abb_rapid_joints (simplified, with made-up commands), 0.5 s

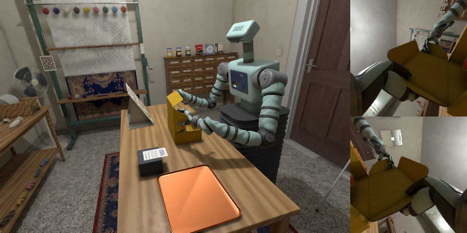R joints 20 14 8 107 102 -62 -61, 541 -144 170, 69 52 -50, 11 61 78, 33, tips 11 19 104, 17 61 105, 4 67 105. L joints 26 29 -9 100 115 -46 -72, 555 112 169, 63 -59 -50, -4 62 -78, 39, tips 12 -13 104, 17 -65 105, 3 -66 105. Torso joints 217. Base. Camera 788 1000 576, -22 -90 -39, -96 26 -6
T_ROB_R: MoveAbsJ [20.4,13.5,8.0,107.0,102.2,-62.5,-61.3], v10, fine, tool0;
T_ROB_R: g_MoveTo 32.8;
T_ROB_R: Set_thumb [11.4,18.6,104.2];
T_ROB_R: Set_index [17.2,60.6,105.1];
T_ROB_R: Set_middle [4.2,67.4,105.4];
T_ROB_L: MoveAbsJ [26.2,29.0,-8.9,100.4,115.1,-45.6,-72.0], v10, fine, tool0;
T_ROB_L: g_MoveTo 39.5;
T_ROB_L: Set_thumb [12.2,-13.4,104.2];
T_ROB_L: Set_index [17.4,-65.2,105.2];
T_ROB_L: Set_middle [2.8,-65.6,104.8];
Set_torso [216.8];
Set_base [0.0,0.0,0.0];

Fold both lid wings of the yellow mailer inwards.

T_ROB_R: MoveAbsJ [16.0,12.5,1.6,111.4,88.6,-44.3,-48.4], v60, fine, tool0;
T_ROB_R: g_MoveTo 31.4;
T_ROB_R: Set_thumb [12.3,18.2,104.0];
T_ROB_R: Set_middle [3.2,63.5,105.4];
T_ROB_L: MoveAbsJ [22.7,26.9,-13.0,105.4,99.8,-28.8,-55.9], v40, fine, tool0;
T_ROB_L: g_MoveTo 40.4;
T_ROB_L: Set_thumb [16.0,-12.3,104.9];
T_ROB_L: Set_index [17.4,-67.2,105.2];
T_ROB_L: Set_middle [3.6,-66.2,105.0];
Set_base [0.1,-0.1,0.0];
